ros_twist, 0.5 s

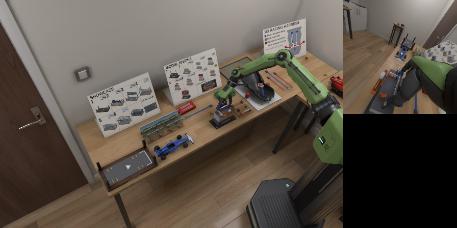R 460 -494 138, -3 20 -98, 91 40 5, 58, tips 16 -2 125, 15 97 126, 6 44 63, -10 43 56. Base. Camera 940 614 1447, -8 -63 -77, -99 12 0

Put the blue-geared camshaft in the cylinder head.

twist: {linear: {x: 0.002, y: 0.000, z: -0.016}, angular: {x: -0.05, y: -0.03, z: 0.01}}
gripper: {position: 0.043}
thumb: {thumb_x: 0.000, thumb_y: 0.000, thumb_z: 0.000}
index: {index_x: 0.000, index_y: 0.000, index_z: 0.000}
middle: {middle_x: 0.000, middle_y: 0.000, middle_z: 0.000}
ring: {ring_x: 0.000, ring_y: 0.000, ring_z: 0.000}
cmd_vel: {linear: {x: 0.000, y: 0.000}, angular: {z: 0.000}}
